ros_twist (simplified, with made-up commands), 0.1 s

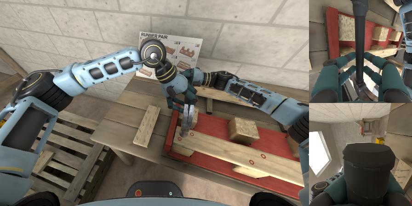R 573 -91 181, 20 98 -3, -5 -2 -100, 0, tips 19 21 128, 19 30 141, -19 10 140, -19 -10 139. L 385 -117 194, -16 -56 -82, -14 -81 58, 13, tips 19 13 130, 19 -16 130, -19 -17 130, -19 13 129. Base. Head 0 50. Camera 132 -1 515, 63 0 -77, 0 -100 0

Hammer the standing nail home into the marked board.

right_twist: {linear: {x: 0.000, y: 0.000, z: 0.000}, angular: {x: 0.00, y: 0.00, z: 0.00}}
right_gripper: {position: 0.000}
right_thumb: {thumb_x: 0.000, thumb_y: 0.000, thumb_z: 0.000}
right_index: {index_x: 0.000, index_y: 0.000, index_z: 0.000}
right_middle: {middle_x: 0.000, middle_y: 0.000, middle_z: 0.000}
right_ring: {ring_x: 0.000, ring_y: 0.000, ring_z: 0.000}
left_twist: {linear: {x: 0.000, y: 0.000, z: 0.000}, angular: {x: 0.00, y: 0.00, z: 0.00}}
left_gripper: {position: 0.000}
left_thumb: {thumb_x: 0.000, thumb_y: 0.100, thumb_z: 0.040}
left_index: {index_x: 0.000, index_y: -0.190, index_z: 0.090}
left_middle: {middle_x: 0.000, middle_y: -0.190, middle_z: 0.090}
left_ring: {ring_x: 0.000, ring_y: 0.140, ring_z: 0.070}
cmd_vel: {linear: {x: 0.000, y: 0.000}, angular: {z: 0.00}}
head: {pan: 0.00, tilt: 0.00}
